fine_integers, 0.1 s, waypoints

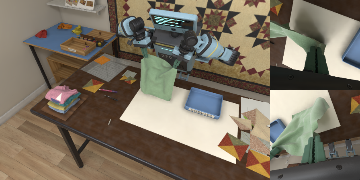R 519 -75 285, -3 29 -96, -21 -94 -28, 2. L 499 121 250, 2 -28 -96, -14 95 -28, 2. Base. Camera 1435 329 900, -65 -35 -68, -46 89 -1
51875,-7545,28505,-28314,2963,941,224,49861,12101,25034,-2184,30987,-4378,204,0,0,0

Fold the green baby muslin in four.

51453,-7179,28961,-28725,2528,1163,525,49478,12466,26076,-2824,30875,-4019,0,-10,37,2
